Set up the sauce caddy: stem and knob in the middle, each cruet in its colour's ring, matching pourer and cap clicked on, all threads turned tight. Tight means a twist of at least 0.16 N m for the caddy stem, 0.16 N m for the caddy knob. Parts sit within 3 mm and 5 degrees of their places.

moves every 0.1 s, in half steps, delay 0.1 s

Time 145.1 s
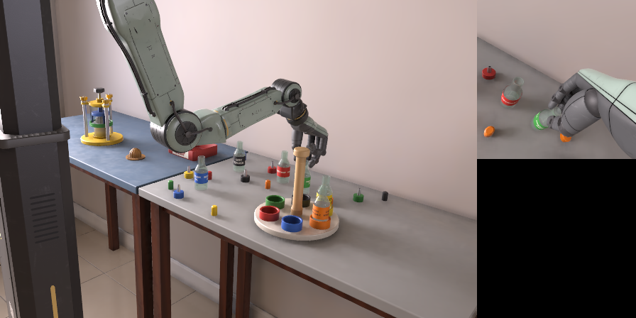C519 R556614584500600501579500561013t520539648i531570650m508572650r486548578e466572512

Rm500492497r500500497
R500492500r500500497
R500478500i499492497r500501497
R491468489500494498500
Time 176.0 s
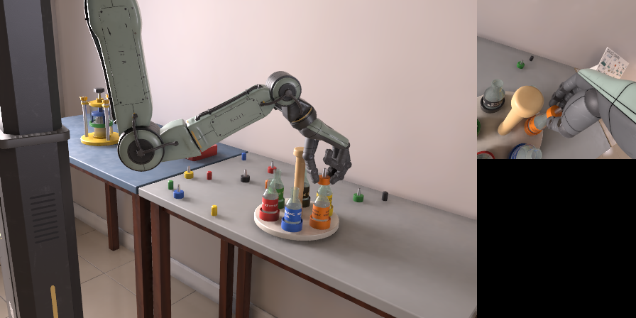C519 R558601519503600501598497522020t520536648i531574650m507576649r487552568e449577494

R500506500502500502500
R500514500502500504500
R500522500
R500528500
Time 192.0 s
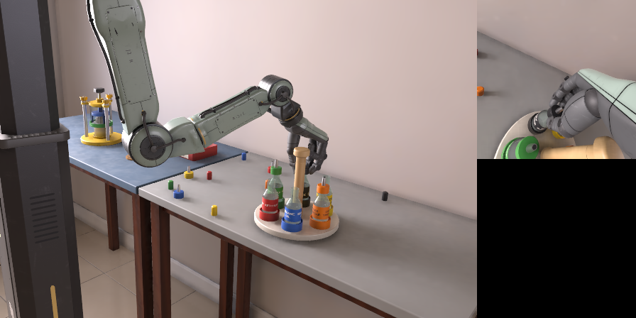C519 R550608552500600501588500547020t520536648i531574649m507575648r487552568e452576498

R498494500t500499500i500501500m500500501
R498492500m500501500
Ri500501500m500501500
Rt500500499m500501500
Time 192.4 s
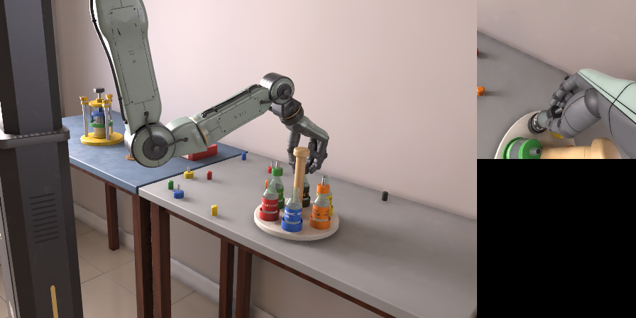C519 R550607552498600500588501547024t520533649i531576649m507577649r487552568e452576499

Rt500498500i500503500m500503500
Rt500494500i499507500m500507500r500498503
Ri499508500m501508500r500497507
Rt500497500i500505500m501504500r500497508
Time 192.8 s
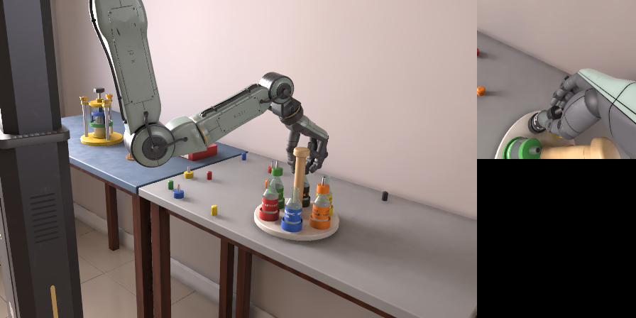C519 R550607552498600500588501547033t520529648i531581650m507582649r487551569e452576499

R498494500r500499507
R500472500r500499505
R500454500r500500503
R500460502r500500502
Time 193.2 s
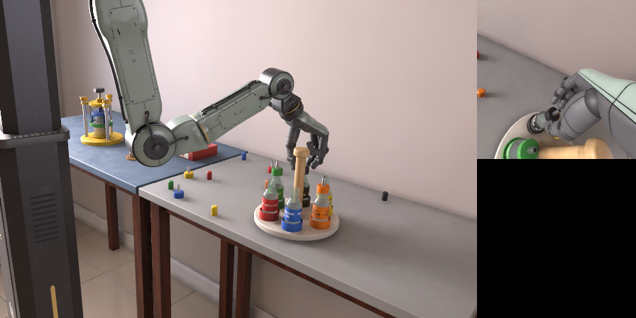C519 R550602552499600500588501547038t520528648i531584650m508585649r487548578e453576499

R499474510
R492490531
R487506559t500499500i500501500m500501500
R480520590500498500500
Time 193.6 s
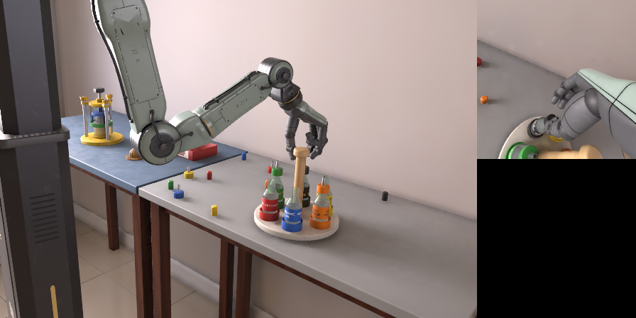C519 R548598557499600500588501547038t519528648i531584650m508585649r487549580e456576501

R476528612500498498500
R473532620
R471534619
R473536618502502498500
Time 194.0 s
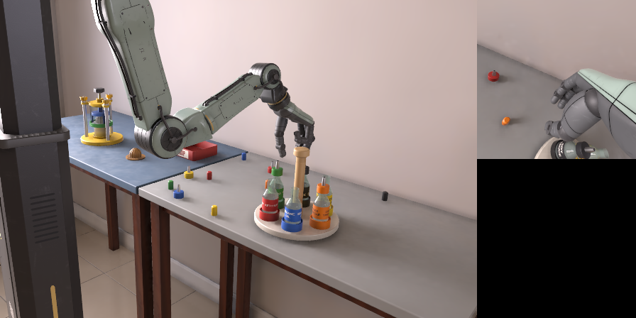C519 R543604581499600499588501548039t519527648i531585650m508586649r487549580e457574508

R477540618
R479544618
R479546616502498498500
R481548613502496498500
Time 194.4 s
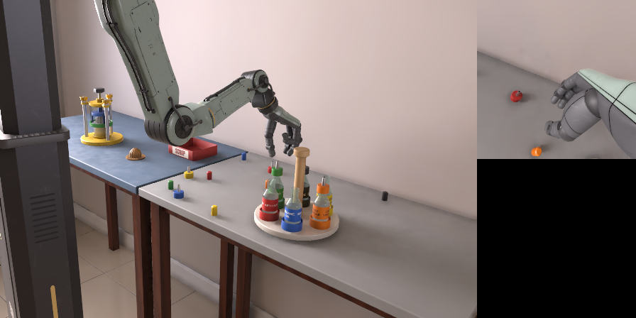C519 R538614607500600499588501547039t519527648i531585650m508586649r487549580e461571520

R485544603502496500500
R487536577502496500500
R493528545
R498514518
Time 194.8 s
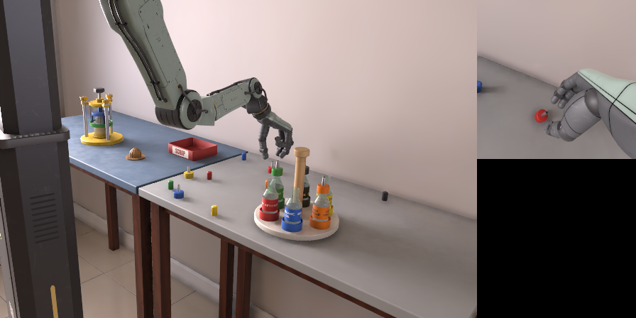C519 R534623627500600499587501550039t519527648i531585650m508586649r487549580e465564535

R500502504
hold
hold
R502520498
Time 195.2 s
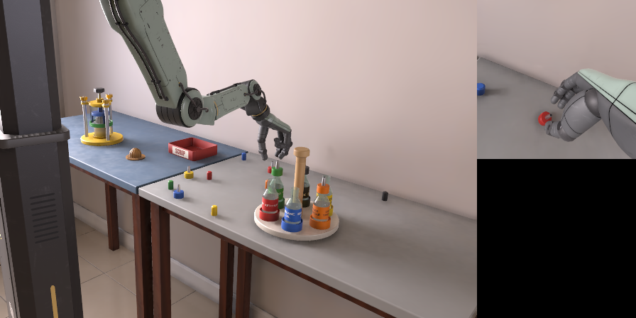C519 R534624629500600500587500550039t519527648i531585650m508586649r487549580e465563536

R504538498t500501500m500499500
R502542500t500504500i500496500m500496500
R500538500
R500530500t500504500i500496500m500496500
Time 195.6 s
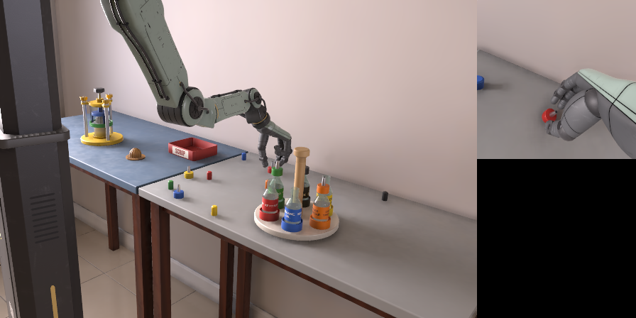C519 R534631628500600500587500550035t520529648i531583650m508583649r487549580e466563537

R500520500t500503500i500496500m500496500
R500510500t500503500i500496500m500496500
Rt500503500i500496500m500496500
Rt500503500i500496500m500496500
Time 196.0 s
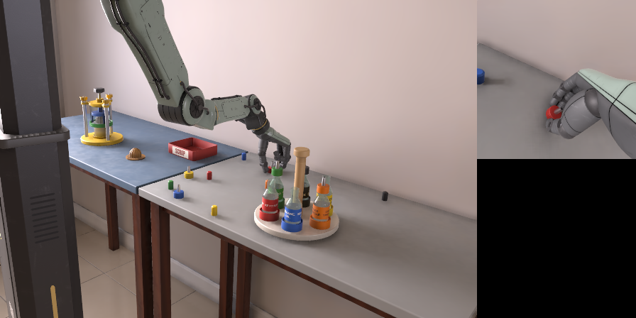C519 R534635628500600500587500550027t520533648i531578650m508579649r487549580e466562537

Rt500498500i500496500m500501500
Rt500506499i499498500m500498499
Rt502521494i498493497m499491496r500500497
Rt503527491i498490496m499488495r500500496
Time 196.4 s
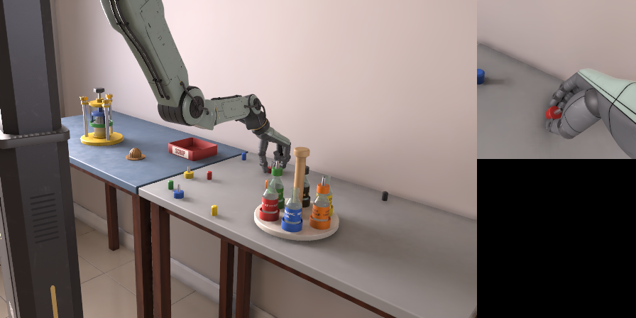C519 R534635628500600500587500550025t520533649i531576650m508577649r487549580e466562537

Rt502521494i499491497m499490497
R500498500t502522493i499489497m500488496r500500497
R500486498t501522493r500500497
R499470494500502498500r500500497
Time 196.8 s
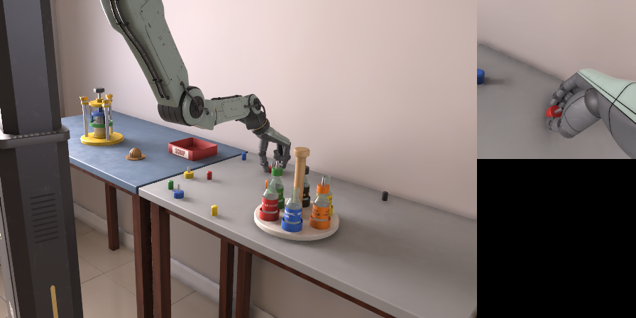C519 R534635628500600500587500550022t520536648i531576649m508577650r487549575e466562537

R497460472500510498500r500501497
R492456445502518498500t501524492i498489496m499487495r500501497
R486452424502526498500t502528490i498487496m499486494r500501497
R480450411500530498500t502531488i497485495m499484493r500501497
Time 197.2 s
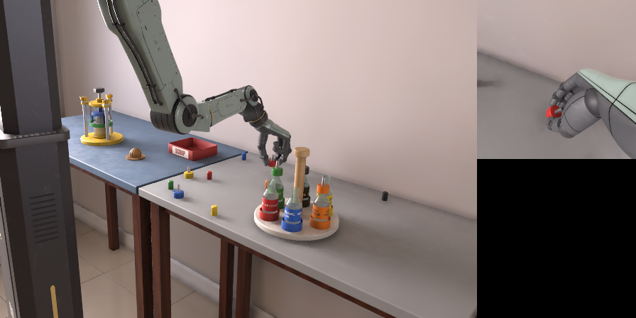C519 R533626620502600502591498541022t520536648i531576649m508577649r487550571e462566531

R473450400498536498500t502533488
R468452392498540500500t502532488i498484495m499483493r500501498
R462454387498544500500r500501499
R456458385498546502500
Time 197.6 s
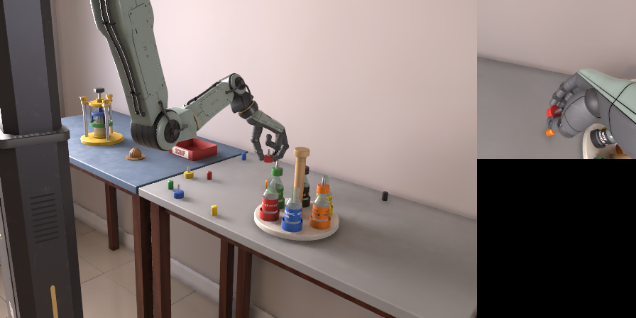C519 R527614598504600502599496514021t520536648i531575649m507577649r487551568e453573517

R454460384498546502500
R456464385498546502500
R461468381498544502500
R467470380496542502500
